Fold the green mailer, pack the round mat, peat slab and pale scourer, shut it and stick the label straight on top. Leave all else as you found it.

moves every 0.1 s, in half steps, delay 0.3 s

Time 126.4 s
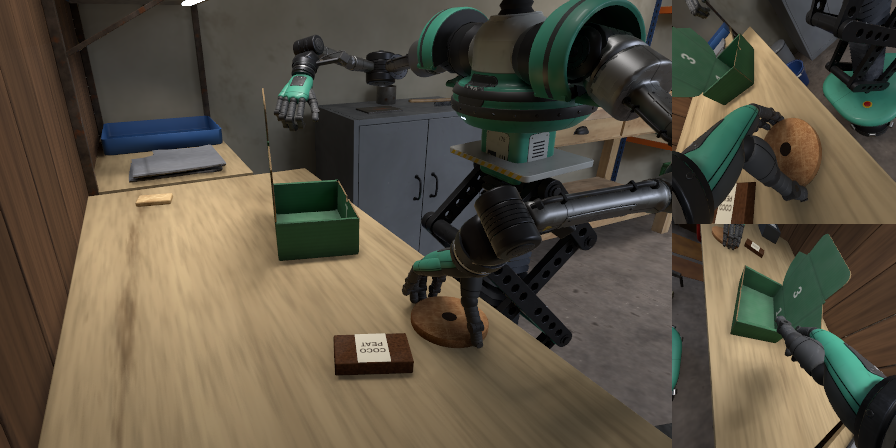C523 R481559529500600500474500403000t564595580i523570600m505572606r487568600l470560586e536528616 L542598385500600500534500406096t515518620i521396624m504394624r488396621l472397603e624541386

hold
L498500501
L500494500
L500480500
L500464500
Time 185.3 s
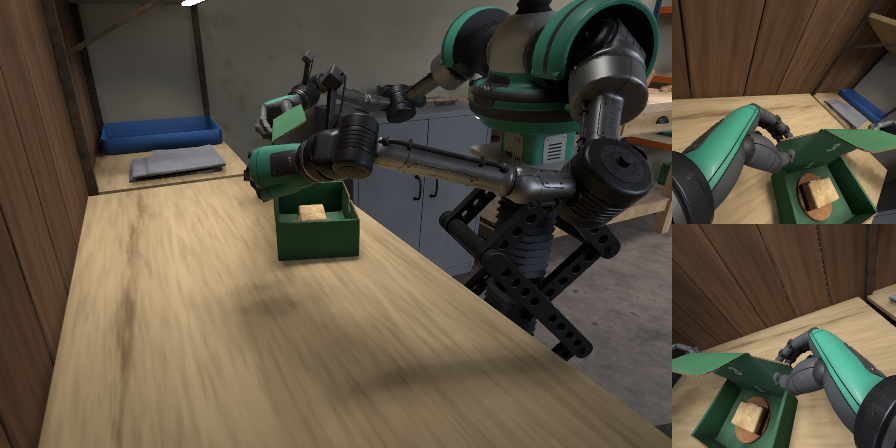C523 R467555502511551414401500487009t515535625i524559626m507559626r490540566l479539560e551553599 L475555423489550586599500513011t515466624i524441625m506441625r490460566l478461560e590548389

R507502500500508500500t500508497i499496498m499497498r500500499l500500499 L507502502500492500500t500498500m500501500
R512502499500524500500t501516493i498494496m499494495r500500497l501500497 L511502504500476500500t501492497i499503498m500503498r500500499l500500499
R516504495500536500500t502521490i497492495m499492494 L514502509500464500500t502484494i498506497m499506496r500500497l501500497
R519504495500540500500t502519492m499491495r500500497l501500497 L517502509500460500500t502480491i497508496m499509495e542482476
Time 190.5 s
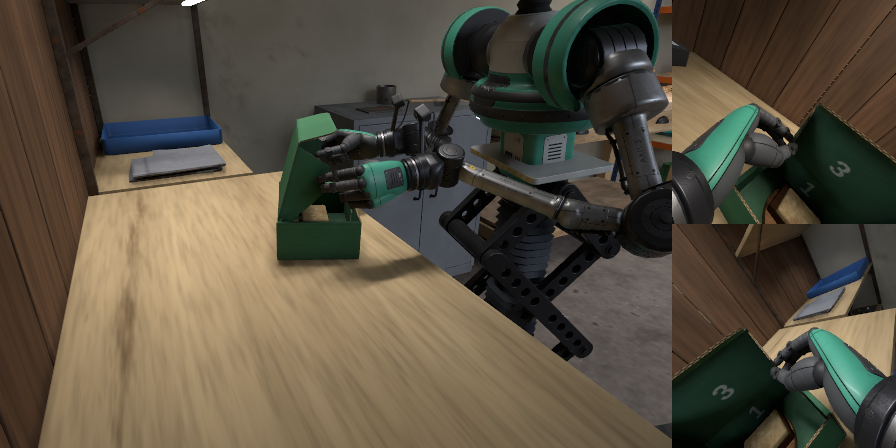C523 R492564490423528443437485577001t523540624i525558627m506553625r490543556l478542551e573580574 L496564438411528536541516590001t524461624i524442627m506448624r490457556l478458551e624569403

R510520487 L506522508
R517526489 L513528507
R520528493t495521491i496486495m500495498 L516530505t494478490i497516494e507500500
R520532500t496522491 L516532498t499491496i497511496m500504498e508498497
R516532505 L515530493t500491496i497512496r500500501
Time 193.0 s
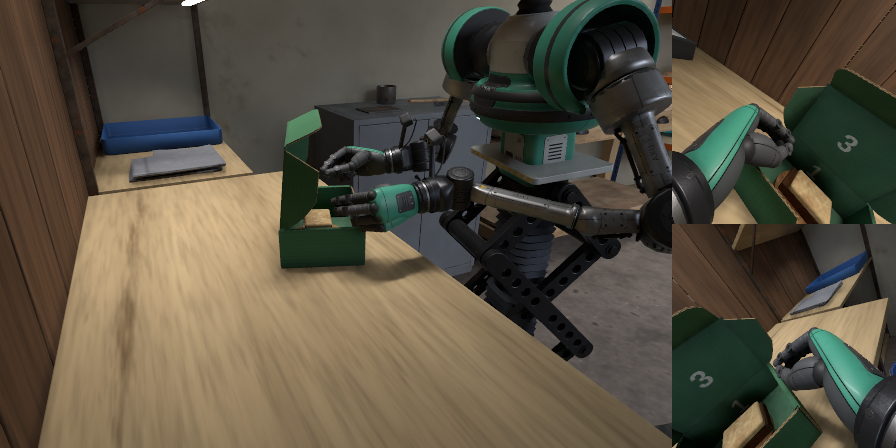C523 R497574491424529441436485575000t517546622i525555626m506548623r490542560l478541554e578580578 L502575437412529537543516589000t517457623i524447626m506450624r491459560l479459554e631568403

R499454531505476486500t499486501i500513500m500513501l500499503 L508454441499520486500i500489499m500487500l500500502
R495446536507470482500 L508450431498526481500i499492499m500493500r500500502l500500502e489362387
R490444533505468484500i499505500r500500502l500500502 L503450438500528480500t500503500e479340397
R487452525503472490500i499501499 L493448445500526480500r500501501l500500501
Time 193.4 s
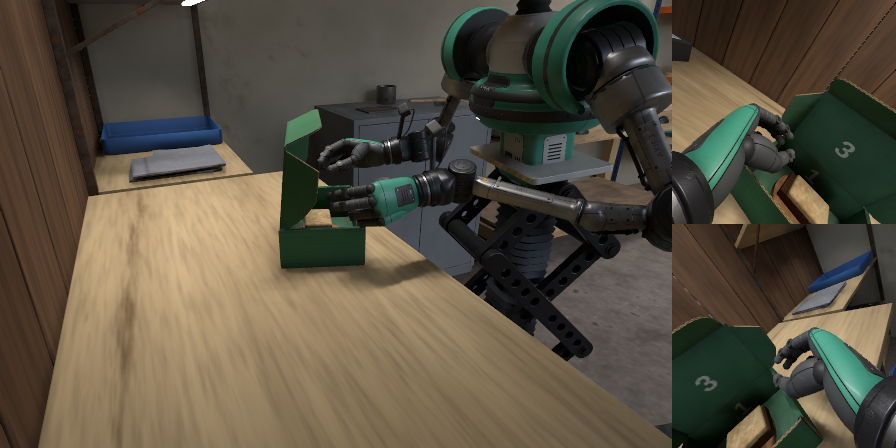C523 R497570492427531439433486573014t515532624i525561626m506561625r490541563l479539557e577579580 L501571435413530539545515588013t515467624i524439626m506439625r490459563l478460557e630565399

R483464521498476497500m501500499r500499501 L485448454497526480500l501501501e466350446
R483474513497480500500 L482450463498524481500r500501501e468392472
R486476511497482502500t500501500 L480436467490524487500e467394483
R487474510498484501500 L491460472499518486500e478432491
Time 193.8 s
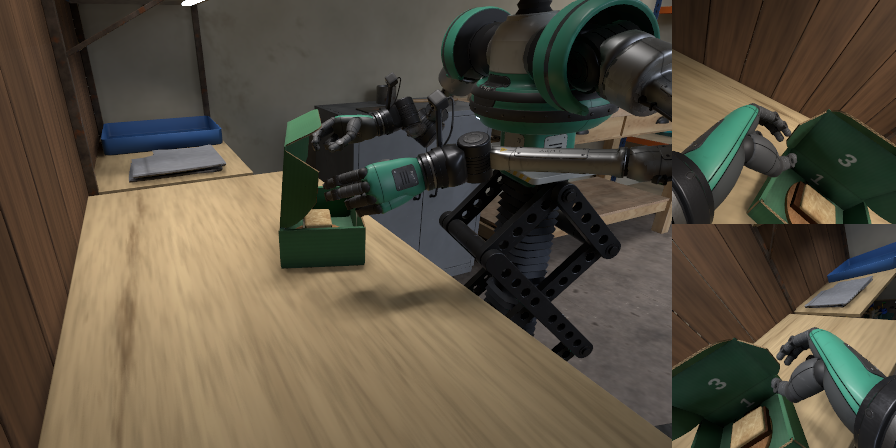C523 R495559498446540426417491556029t515525624i524569625m506569626r490541566l478539559e571570594 L501560422428542555564507577028t515474625i524431625m506432625r490459565l478460559e629534379

R486472511504488492500 L505482481e490466497
R482468509508490484500 L516502491e500498500
R479458509511490481500 Le500494500
R483468508511490481500
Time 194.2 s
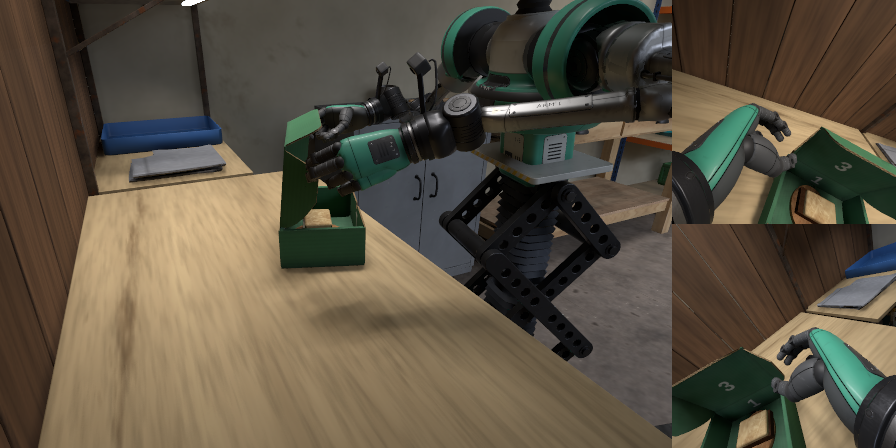C523 R492554500455539419411492545028t515525624i524569625m507568625r490540566l478539560e569563602 L496552417442551564574501567028t515475625i523431625m506432625r490460566l479461559e623514375

R491480504
hold
hold
hold
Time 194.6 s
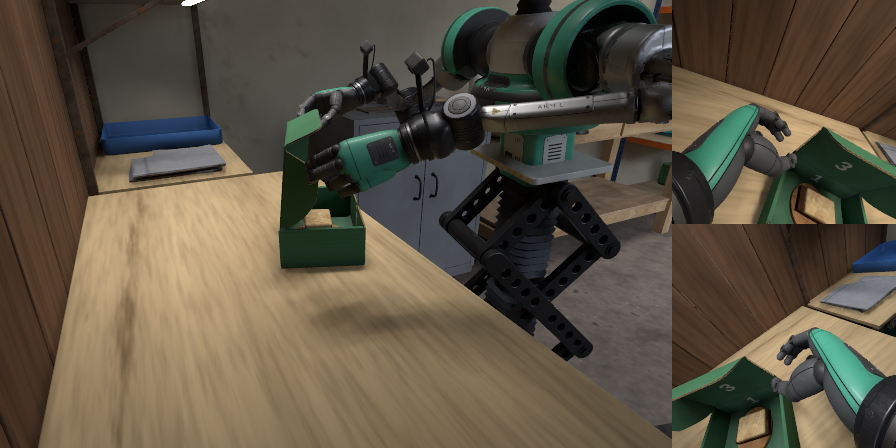C523 R489548501465549420408498540028t515525624i524569625m507568625r490540566l478539560e560556604 L496551417442550564574500567028t515475625i523431625m506432625r490460566l479461559e623515375

hold
hold
R504502502
hold
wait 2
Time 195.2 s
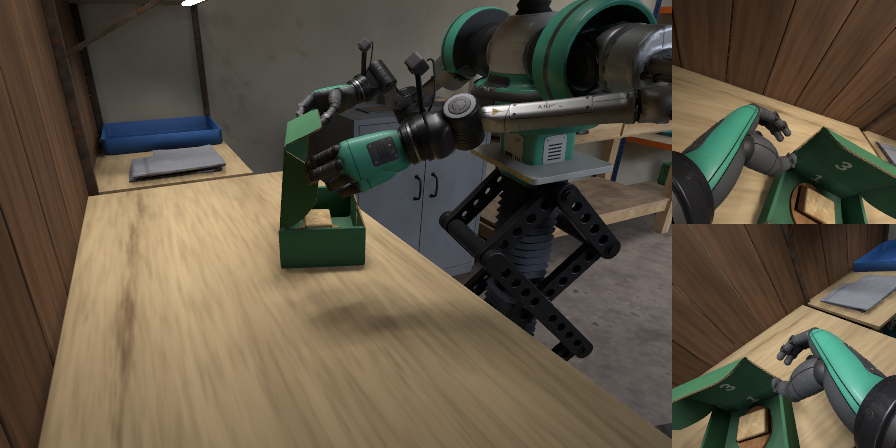C523 R488548501466550420408500539028t515525624i524569625m507568625r490540566l478539560e559555604 L496551417442550564574500567028t515475625i523431625m506432625r490460566l479461559e623515375

R498518474 L507506510501498502500e497582510
R492534450500502500500 L493514528501496502500e486632518
R484540439502502499500 L479522541501498502500e462636526
R478530454 L469524532
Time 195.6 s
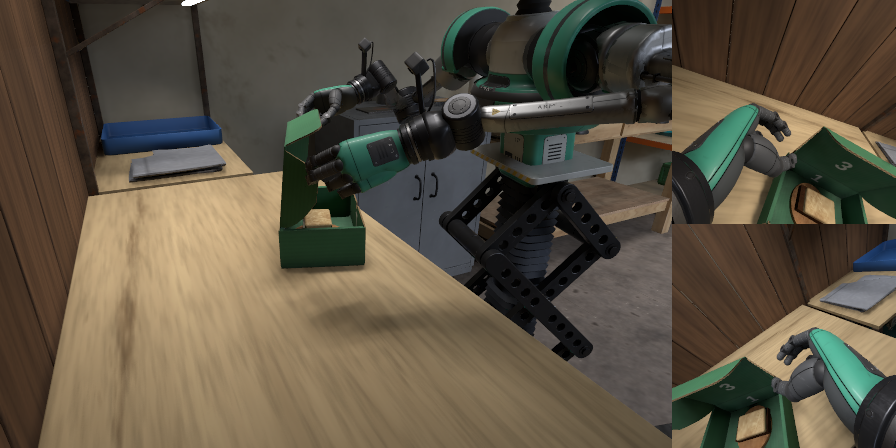C523 R488548502466550420408500539028t515525624i524569625m507568625r490540566l478539560e559555604 L496552417442551564574500567028t515475625i523431625m506432625r490460566l479461559e623515375

R483518475 L476516518
L490508507
hold
hold
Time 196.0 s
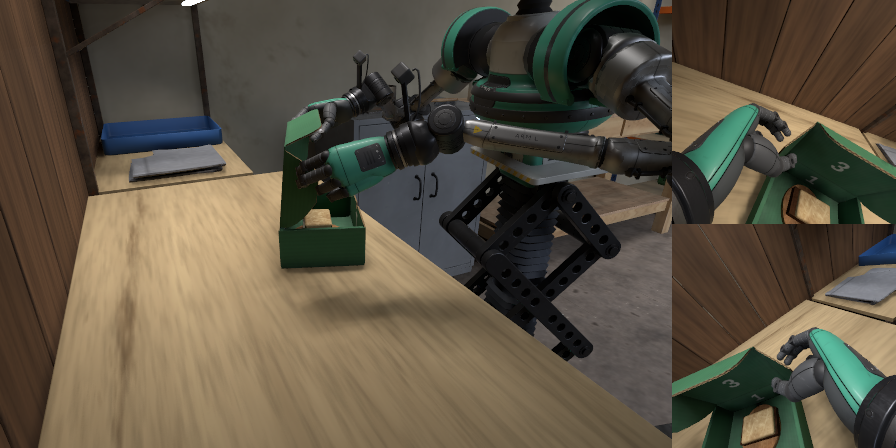C523 R484555491466551421408500540028t515525624i524569625m507568625r490540566l478539560e555561594 L490556423441550563573500568028t515475625i523431625m506432625r490460566l479461559e619536378

L509500498
hold
hold
R498500501
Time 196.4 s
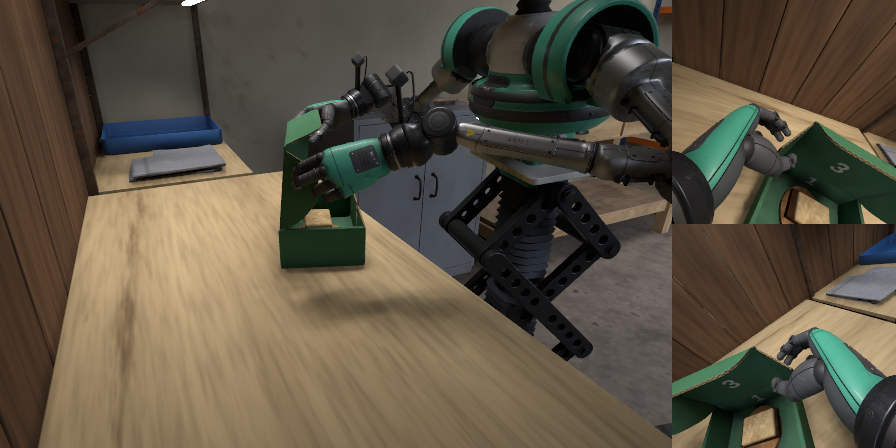C523 R484555491465550421408500540028t515525624i524569625m507568625r490540566l478539560e555562593 L489556424440550563573500568028t515475625i523431625m506432625r490460566l479461559e617539379

R498500501
hold
hold
hold
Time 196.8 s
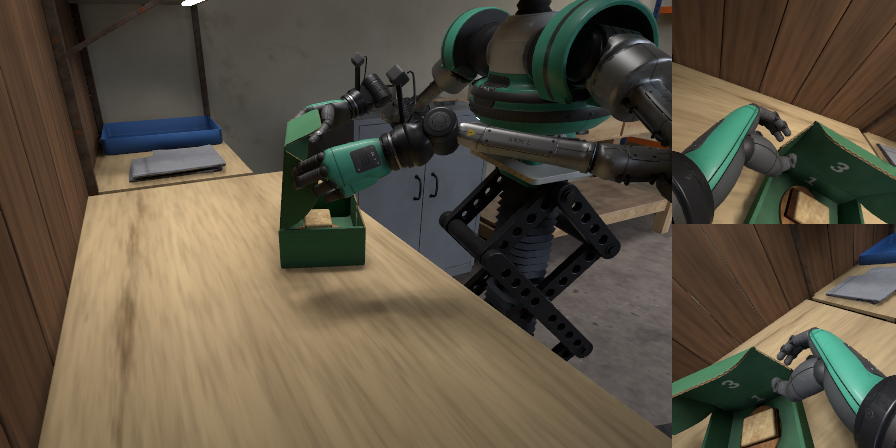C523 R484555491465550421408500540028t515525624i524569625m507568625r490540566l478539560e555562593 L490556424440550563573500568028t515475625i523431625m506432625r490460566l479461559e617539379

Rt500504500i500497500m500496500 Lt500494500i500504501m500504501
hold
Rt500504500i500497500m500496500 Lt500494500i500505500m500505500
Rt500503500i500497500m500496500 Lt500495500i500507500m500506500
Rt500503500i500497500m500496500 Lt500495500i500507500m500506500
Rt500503500i500497500m500496500 Lt499495500i500506500m500506500
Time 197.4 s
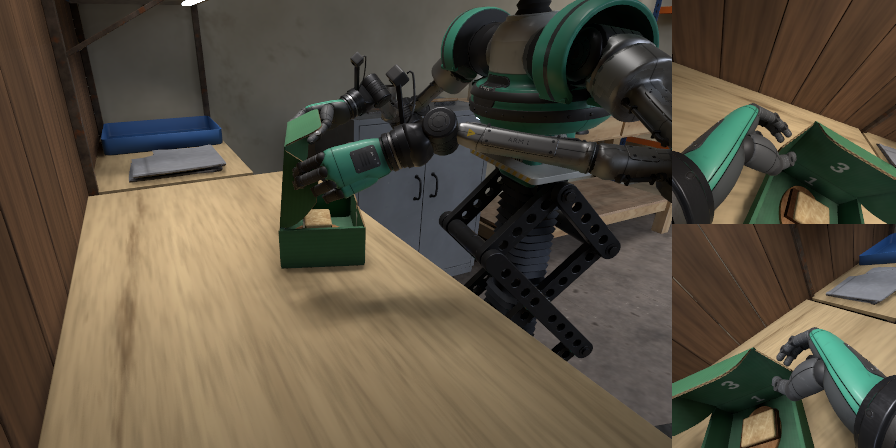C523 R484555491465550421408500540023t515528624i524566625m507565625r490540566l478539560e555562593 L489556424440550563573500568021t515471625i524434626m506435626r490460566l479461559e617539379

Rt500503500i500497500m500495500 Lt499495499i500507499m500506499
Rt500503500i500497500m500495500 Lt500495499i500502499m500506499
Rt500503500i500497500m500495500 Lt500497500m500505500
Rt500503500i500496500m500501500 Lt500497499i499504499m500501499
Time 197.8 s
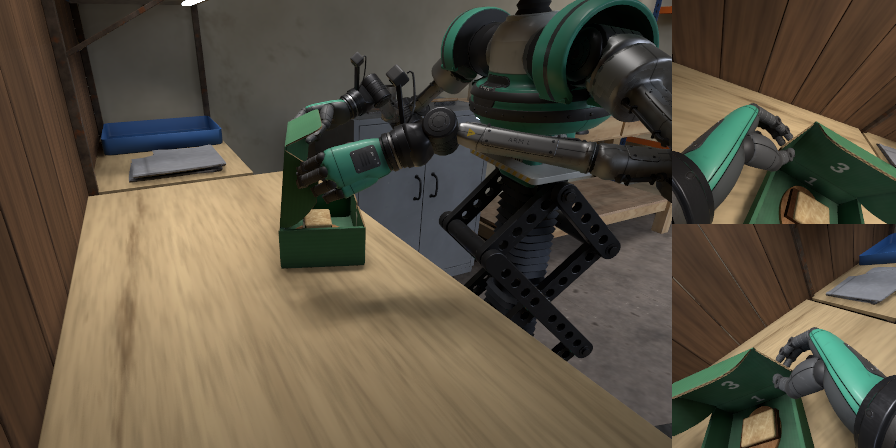C523 R484555491465550421408500540016t515531624i524563625m507561625r490540566l478539560e555562593 L489556424440550563573500568010t516465625i524441626m506441626r490460566l479461559e617539379

Rt500503500 Lt501488496i498509498m500505497r500499498l500500498
Rt500504500i500496500 Lt503479490i498513495m499509494r500500497
Ri500496500 Lt503477489i498513494m499511494l501500497
Rt500504500i500501500 Lt503477490m499511494r500500497
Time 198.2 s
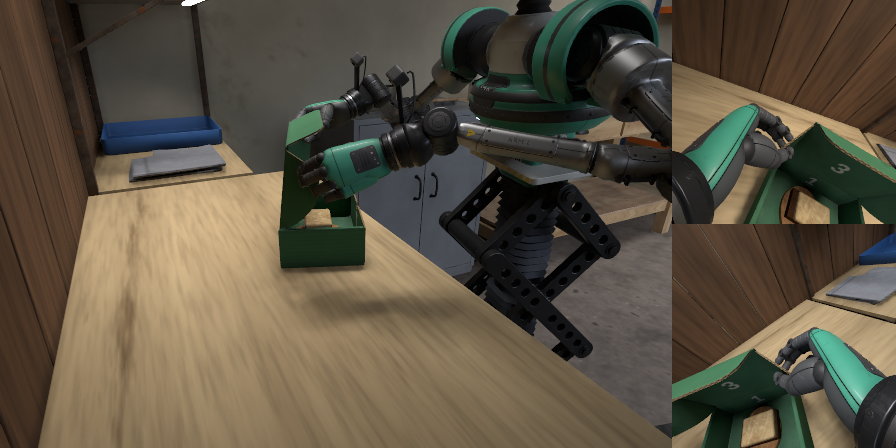C523 R484555491465551421408500540007t515535624i524559625m507556625r490540566l478539560e555562593 L489556424440550563573500569003t515463625i524443625m506446626r490460566l479461559e617539379

Rt500504498i499498499m499497499 Li497512496r500500497l501499498
Rt501513495i498493497m499493497r500500498l501500498 Ll500500498
Rt502520491i497488495m499489495r500500497 Li496512495r500500497l500500498
Rt503521491i497487495l501501497
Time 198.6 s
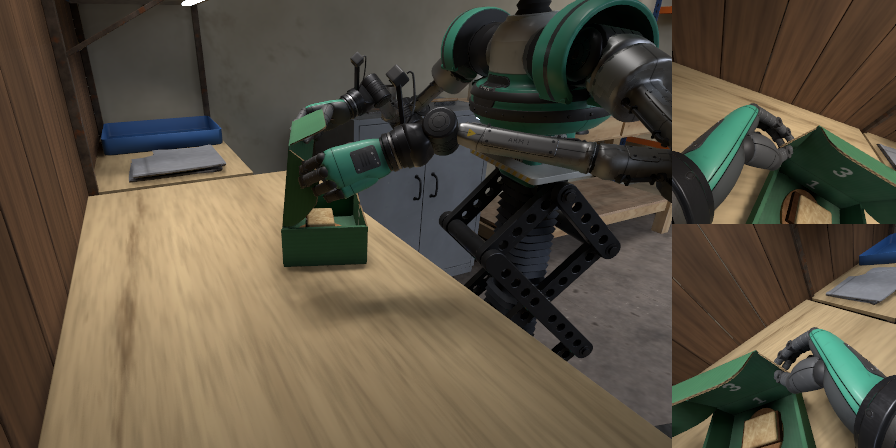C523 R484555491465551421408500540005t515538624i524557625m507559625r490540566l478539560e555562593 L489556424440550563573500569000t515460623i525446625m506447624r490460563l479461556e618539379

R506502495500506500500r500500497 L506500505500496500500r500499497l500499498
R516504488500518500500r500500497l501500498 L510502513500486500500
R521504479500530500500t503519491m500491495r500500497l500500498 L511502521500476500500
R524506472500536500500r500500497l500500498 L511504524501470502500r500499498l500499498
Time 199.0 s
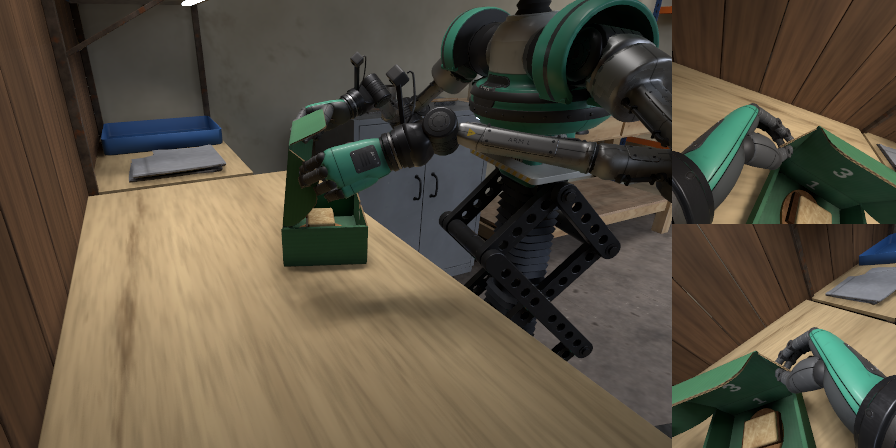C523 R484555491465550421408500540000t515542623i523556625m506555624r490540563l479539557e555562593 L489556424440550563573500569000t515460623i523446625m506447624r490460559l479460554e618539379

R523508467500536500500 L508504527501470502500
R522508466502536499500r500501497l500501498 L507504530501470502500
R519510465500534500500e485516411 L506506531501474502500r500498499
R515510463501530502500 L503506530501478502500
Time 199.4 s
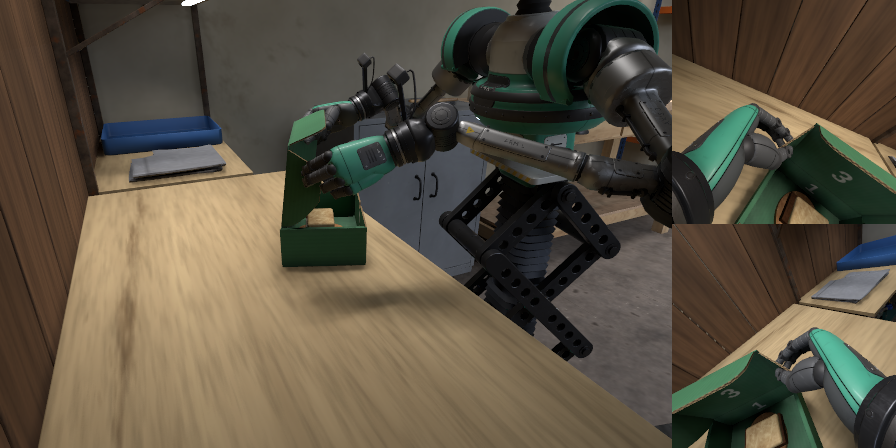C523 R486555490451550429417500556000t516542623i523556625m507556624r491540560l479540555e555568583 L490556426432550554562501578000t515460624i523445625m506447624r490459557l478459552e616548384

R514512466500520503500t501519492r499501499l500501498 L503508528502486503500
R515516471500508503500 L507510525501494504500
R515516476500498503500t501520491i499486495r499501499 L507512522t500478491
Le494500502
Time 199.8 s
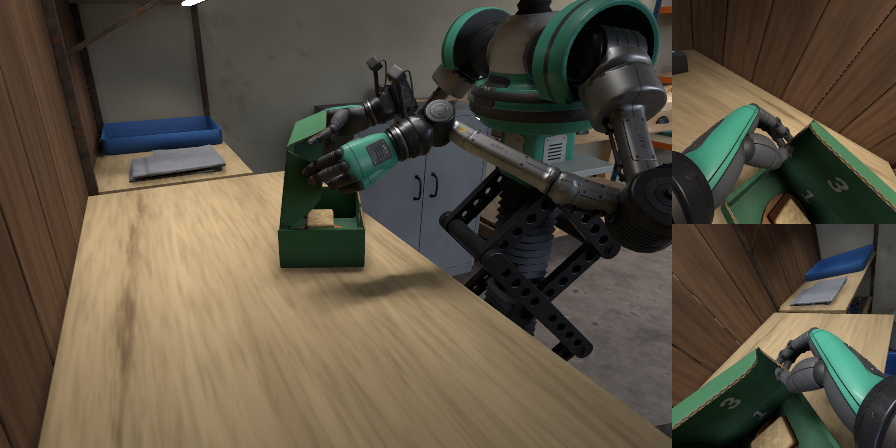C523 R488555486434549443434499575000t516542623i523558625m507557624r491541557l479541553e553572567 L491557430422549539545502589001t516460624i523444626m506446625r490457556l478458551e612560392

R504512482
hold
hold
R503510480500500497500t500517492i497486495m498490496r500501499 Lt498479491m499514493
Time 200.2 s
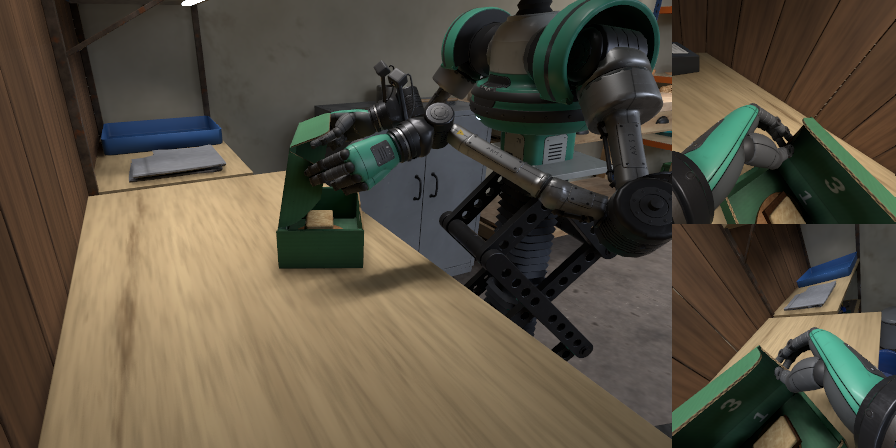C523 R490556485429547448439497579001t517543623i524560626m508558624r490542556l478542551e553573563 L492557431418547533540503592002t517460624i523441626m506445625r490457556l478458551e611563396

R503510478500508497500t499513494i497488496m498491497
R505510476500510497500t499510496i497490497m499493498
R504510479500508497500t499508497i498490497m499494498r500501500
Rt499507497i499491497
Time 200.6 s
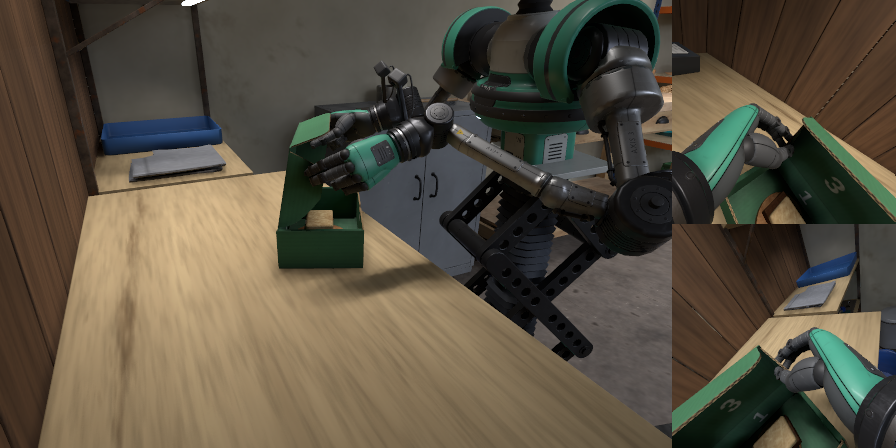C523 R490556485428547449441497580001t518543623i525560626m507558624r490542556l478542551e554573563 L492557431418547533539504592002t517460624i523441626m506445625r490457556l478458551e611563395

R502510486500498497500t498506498m499495498
Rt498505498i499491498m500495498
Rt498504498 Lt497479490
hold
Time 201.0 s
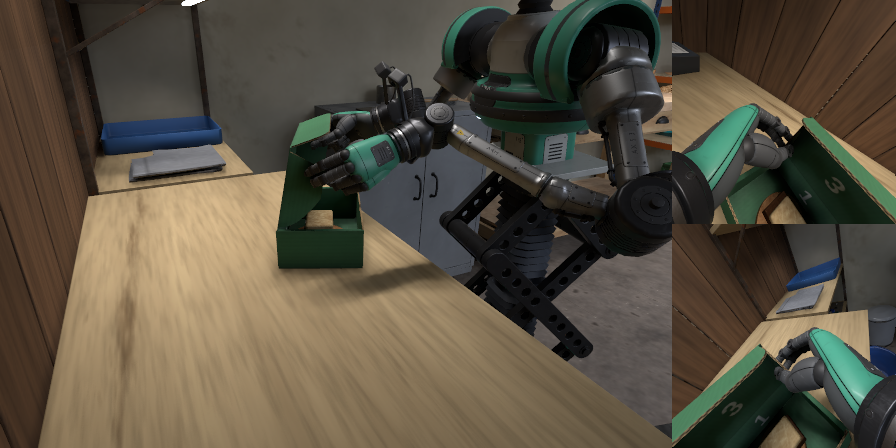C523 R490556483424547456448497586002t518543623i524561626m506558625r490543556l478542551e553573557 L492557431418547533539503592002t516460624i523441626m505445625r490457556l478458551e611563395

Rm500495498
Rm500496498
R504510489500494500500t497504499 L505510514504508502500t496480491
R513516490499496506500 L514518512503508508500
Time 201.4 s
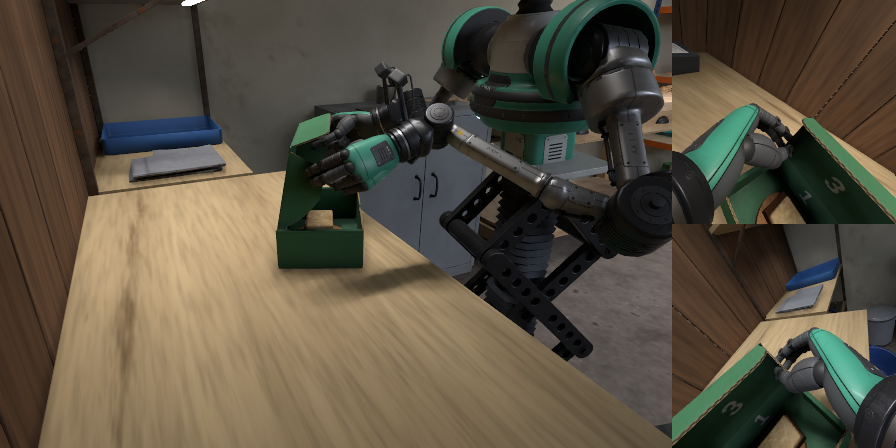C523 R490556483424547456449497586003t518542623i525562626m506559625r490543556l478542551e554573556 L492557431418547533540503592002t516460624i523441626m505445625r490457556l478458551e611563395

R523524490500496510500 L523524513501508512500
R528530491501494514500 L527530515500506513500
R527532492501494514500t499505498e527518515 L525532513503508513500
R527534492501494514500e533520513 L524534512503510513500
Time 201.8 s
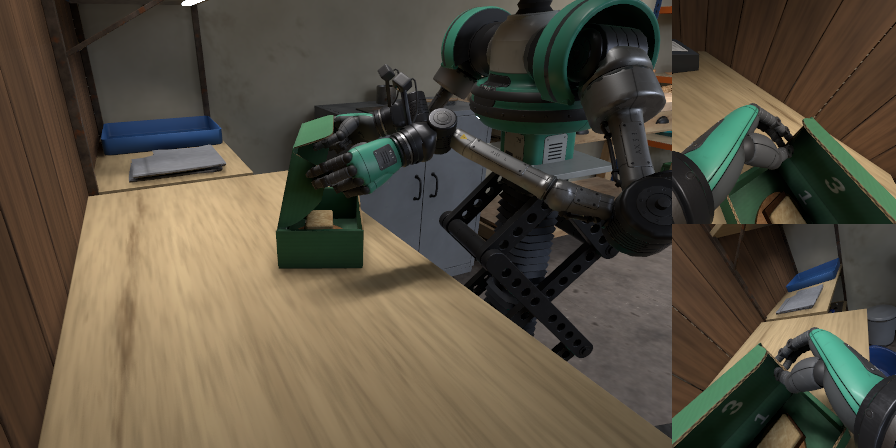C523 R491557483423546456449497586004t518541623i525562626m507559625r490543556l478542551e554573557 L493558431417544534540504592002t516460624i523441626m504445625r490457556l478458551e614563395

R518534497500492513500 L521534514501510512500
R506532505500486513500 L516532518500510510500
R492530516500482510500 L512532526500508510500
R481528525500478507500 L508530534500504507500e504522525
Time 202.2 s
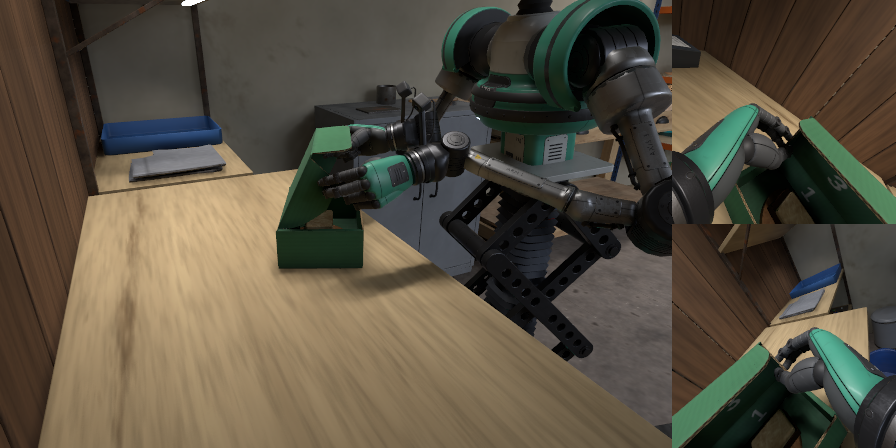C523 R496561483419537455449491585005t517541623i525563627m507559625r490543556l478542551e559577560 L497562431413535535540508591002t515460624i523441626m504445625r490457556l478458551e623564397

R472524529499476506500 L505526539501500504500
R470520530501474504500t501505499i497489497 L502522539500500503500
R474516525501478502500 L500516536501500502500
R479510516500484500500 L499512528
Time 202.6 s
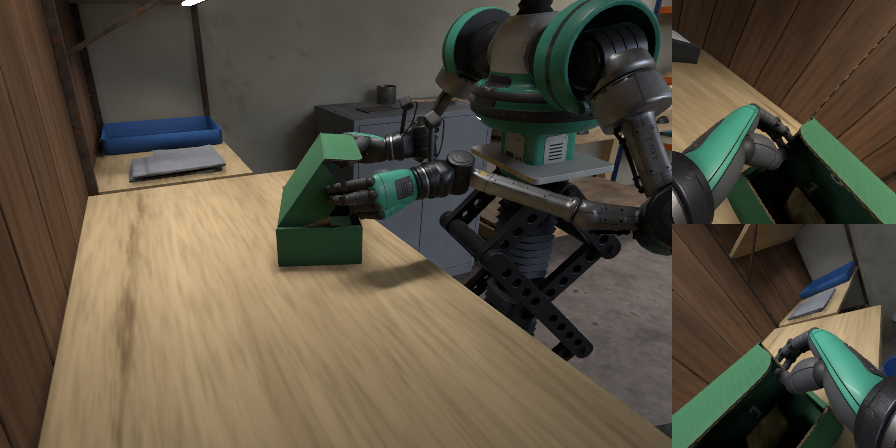C523 R495565487421529447441486580005t517541623i526563627m507559625r490543556l478542551e561576571 L500567434410527535539512591002t514461624i523442626m504445625r490457556l478458551e629567402

R488508507499488498500 L497508520500502497500
Li497517494
hold
L500506510
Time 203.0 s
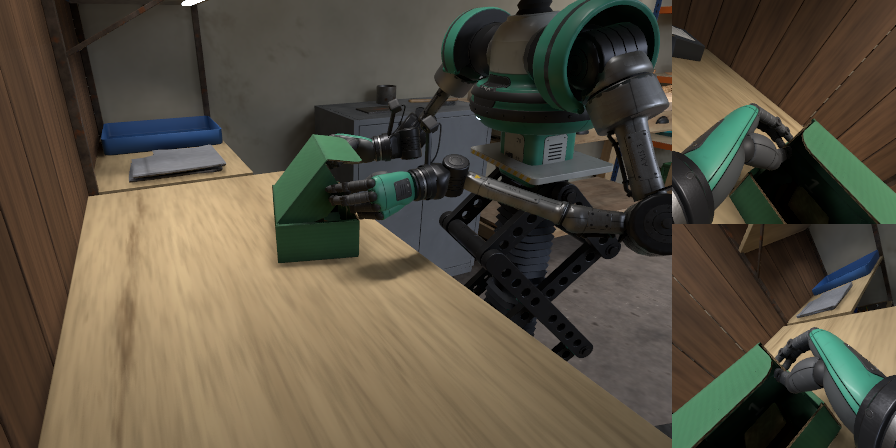C523 R490567492427527438433485573006t517540624i525563627m507559625r490543556l478542551e561572583 L500569439409525532536513592002t513461624i523443626m504445625r490457556l478458551e629572408

Rt502506498m499496499
Rt502507498i498488497 L500506507t500484494i498512496m501510495
Rt502508497i497488496 L502504499495508496500t500494498i499504498m501503498
L503500490490512497500t500501500i500499500m499500500
Rm500496498 L503500490492512496500m499498500
R501504494502498499500 L504500492496508498500t500501499i500498500m499497500
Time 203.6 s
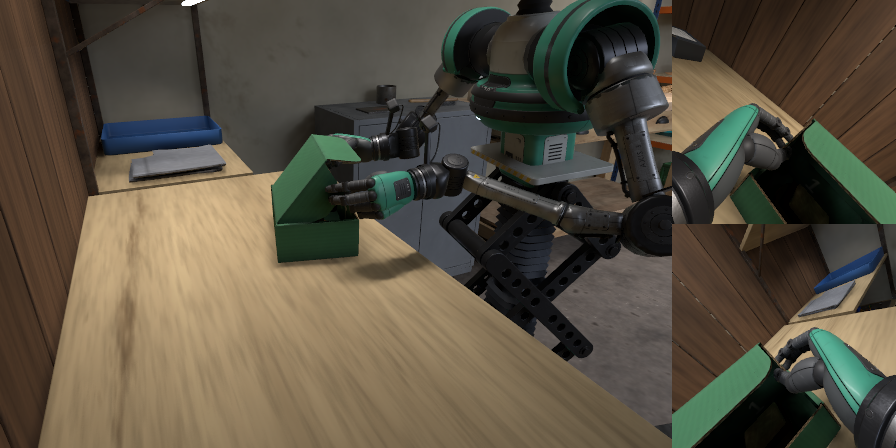C523 R490567492428527437432485572006t518540624i525563627m506559625r490543556l478542551e561571585 L500569439408525531535513593002t513461624i524443626m505445625r490457556l478458551e628573408

L508500497499506498500t499501499i500498500m500496500
L510502500497506500500t500504499i500493499m500494500r500501501l500501501
R503504500 L516502501498510497500t501511500i500489499m501489500r500501502
L522502499496514495500t502517500i500484499m501485500r500502506l500501504
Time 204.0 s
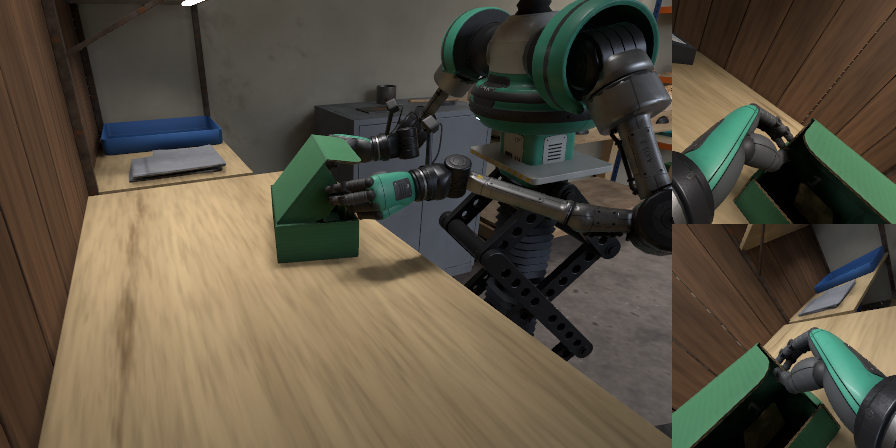C523 R490567492428528436431485571004t519541623i523561626m506558625r490543556l478542551e561571585 L500569437411528535541516590008t513465624i524441626m504444625r490457556l478458551e629569404

Rt499507498i499491497m500498500 L525502496496514495500t502517501i500484500m501483501r500501504
L525504493496514495500t501510500i500490500m501488500r500503504l501501506e505458461
L521502481497514492500i500496500m501494500r500502503
L516500468496514491500t500501500r500501503l501501504
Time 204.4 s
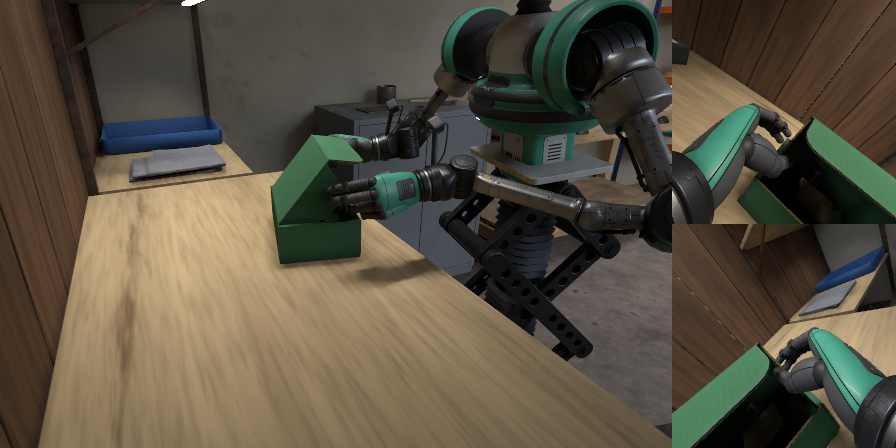C523 R490567491428528436431485571003t519541623i523561626m506557624r490543556l478542551e561571585 L503569438414530541547517587030t514475624i524430625m505432625r490458558l478460552e632565400

L508498451496512491500r500500502
L496498442496512488500r500500502
L474496449495514481500r500499501e458428449
Rt498507497 L455496461497518472500r500499501
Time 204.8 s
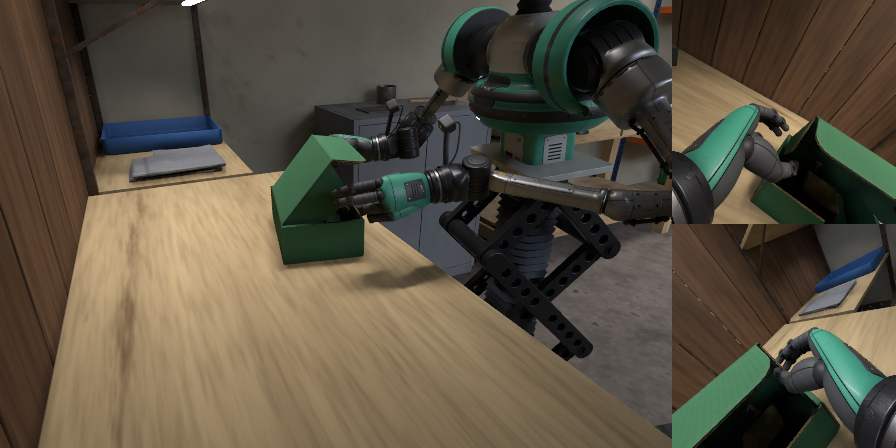C523 R490567491428528436431485571003t519541623i524560626m506557625r490543556l478542551e561571585 L507569434420535548556517581050t515485624i524420625m506421625r490461563l479461558e635554391

L446496469497520470500r500499501
L451494469496520468500
L467486480495524474500
L486478491497530480500
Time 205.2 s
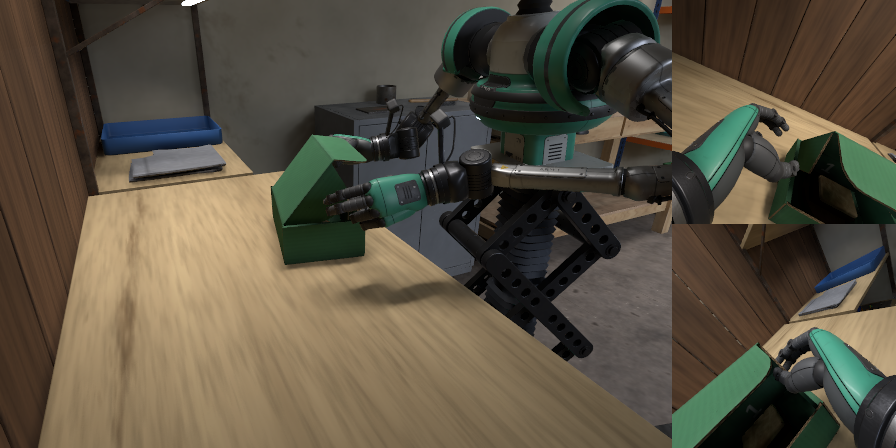C523 R490567491428528436431485571003t519541623i524560626m506557625r490543556l478542551e561571585 L502569425430546555565511575050t515486624i524420625m506421625r490460565l479461559e629539381

L502470503502534486500
L512462509504536492500
L514460512504538495500
Rt497507498i499492498 L515460513504538495500
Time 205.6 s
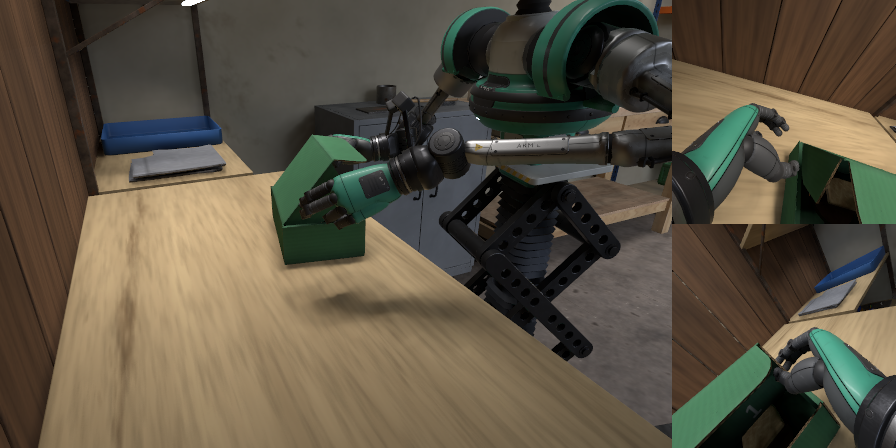C523 R490567491428528436431485571003t519541623i524560626m506557625r490543556l478542551e561571585 L494567421449558563578500563050t515486624i524420625m506421625r490460566l479461559e619526376

L515460516502540493500
L516460521504540495500
L515464529506540498500
L514470537507538500500
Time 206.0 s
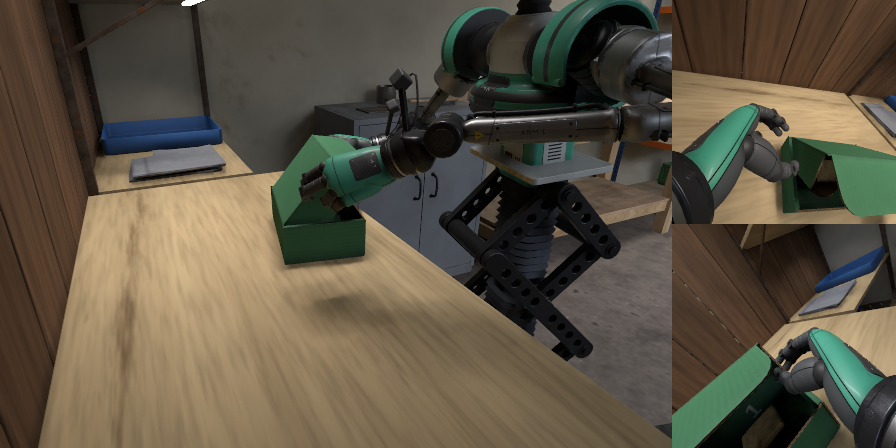C523 R490567491428528436431485571003t519541623i524560626m506557625r490543556l478542551e561571585 L496560422466559573589495545050t515486624i524420625m506421625r490460566l479461559e618521375

L513480553508538504500
L510488566510538507500
L509492574512536509500
L509494571512532509500
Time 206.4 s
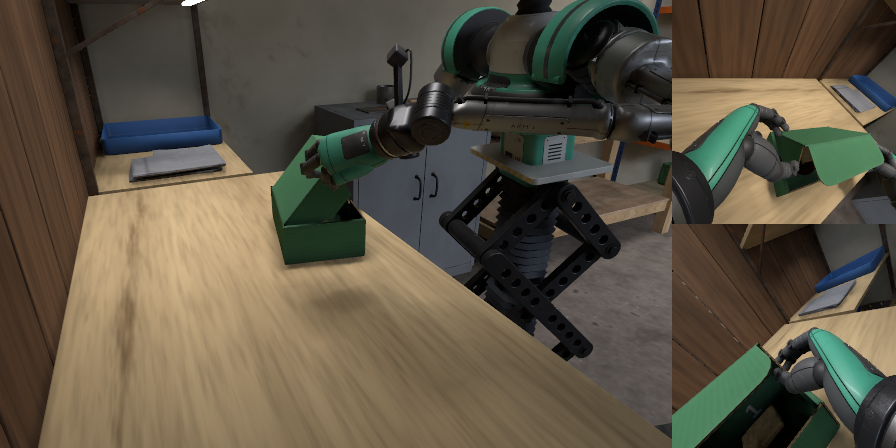C523 R490567491428528436431485571003t518540623i524560626m506557625r490543556l478542551e561571585 L500552428491557582598491517050t515486624i524420625m506421625r490460566l479461559e613525375

L506496548508522507500
L505500519
hold
L504502499
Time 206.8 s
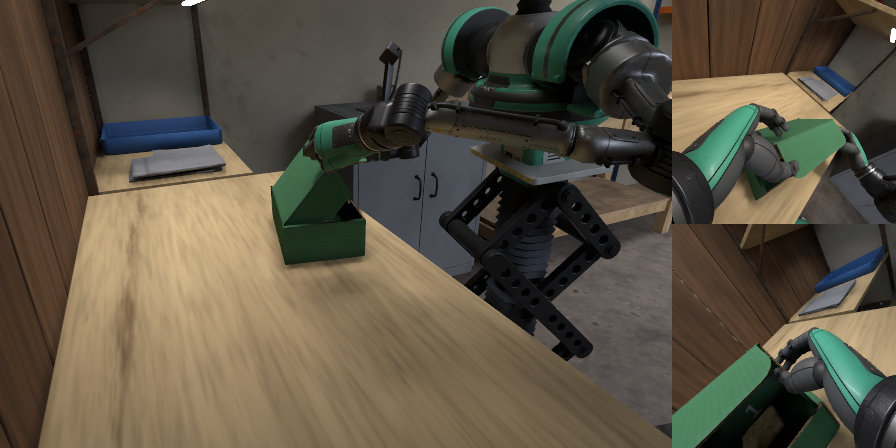C523 R490567491428528436431485571003t518540623i524560626m506557625r490543556l478542551e561571585 L502549442509551586600496492050t515486624i524420625m506421625r490460566l479461559e605534378

hold
R502502499500498500500t498503499i499496499 L504506502498496504500
R502502499501494502500t500499500i500499500m500499500 L505516506494490515500
R500502500503492500500i500501500m500501500 L509520508494488525500
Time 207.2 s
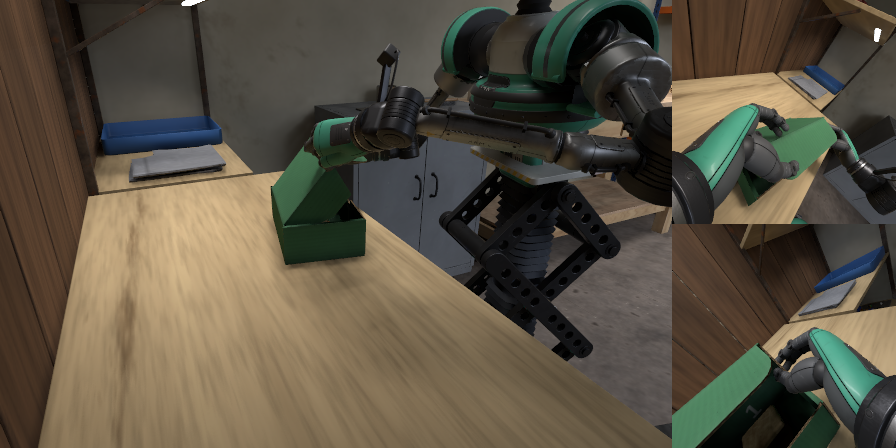C523 R490567491428528436431485571003t518540623i524560626m506557625r490543556l478542551e561571585 L502549445512550586599498487050t515486624i524420625m506421625r490460566l479461559e604536379

R500502503503490500500t500499500i500502500m500502500e488484517 L510520507493492530500
R504502505503490500500t499498500i500502500m500503500 L510514503494496525500
R509504506503490500500t500498500i500503500m500504500 L506510501
R517506509503488500500t498490500i500507499m500509500r500498504l500499503
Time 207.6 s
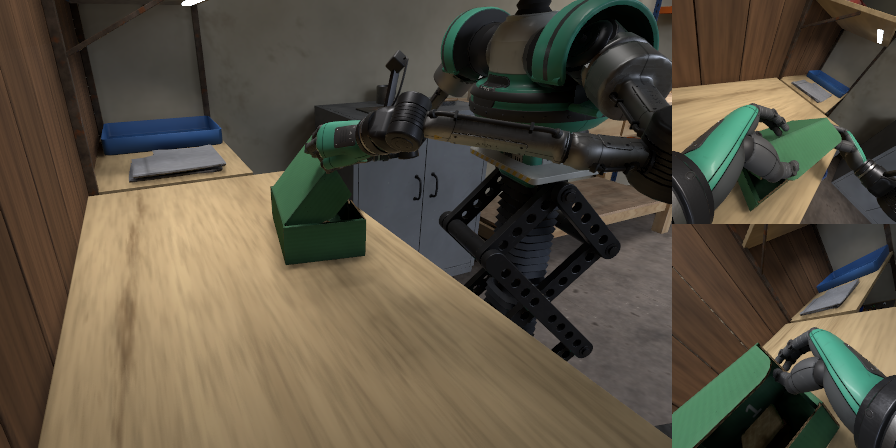C523 R490567491430528435430485569005t519539624i524561626m506557625r490543556l478542551e561570586 L502551446504553585599506492051t515486624i524420625m506420625r490460566l479461559e607535378

R526506511504486499500t498484500i500511499m500513500r500499503
R530502513503486498500t498481500i500514499m500516500r500498507l501498506 Lm499502500
R530502513505486496500t498481501i500516500m500517501r500500504
R521500521506486495500t499481500i500517500m500518500r500500504l500500503
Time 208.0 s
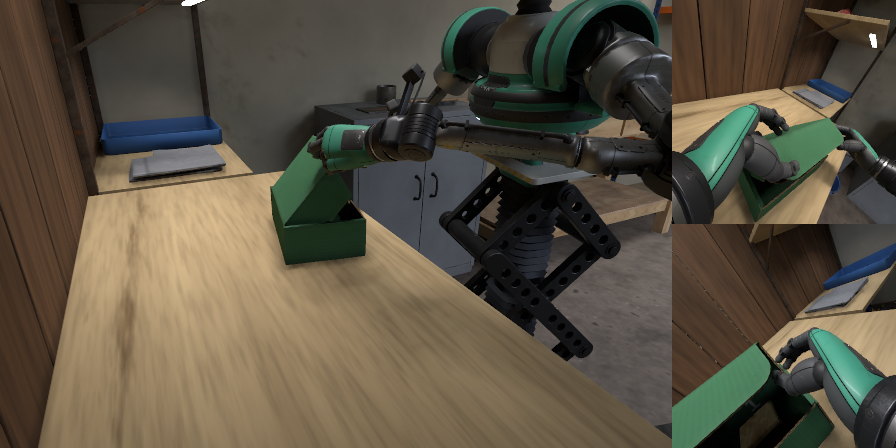C523 R491568492434530431425483564014t518535624i524565626m506562625r490543557l478541551e561568591 L503553446496556583598517493051t515486624i524420625m507420625r490460566l479461559e611535378

R512500531506486495500t499482500i500517500m500518500r500500502l500500502
R494496545508486494500t500485501i500517500m500518500r500500502l500500502e494444555
R479496554508488494500t500487500i500512500m500513500e493434556 Lm500503499
R454496548511488489500t500492499r500499501e483434543
